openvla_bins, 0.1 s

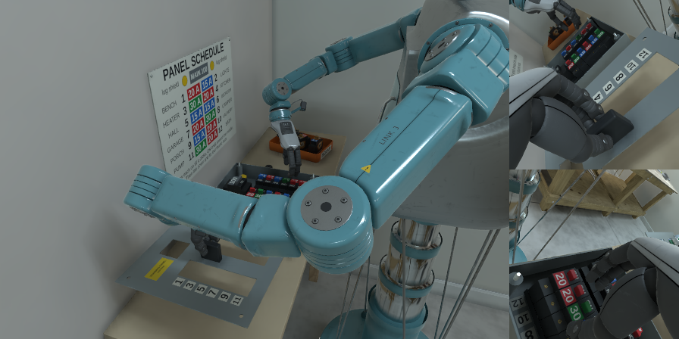R 104 -8 1028, 2 86 52, 19 50 -84, 52, tips 15 13 124, 24 80 126, 6 81 126. L -98 156 711, 3 86 51, -39 48 -79, 9, tips 15 -34 124, 24 -57 125, 6 -58 126. Base. Camera 631, -3 -86 -51

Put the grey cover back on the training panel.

137 124 134 127 116 121 138 128 128 128 128 128 128 128 128 128 134 119 141 129 127 128 0 128 128 128 128 128 128 128 128 128 128 128 128
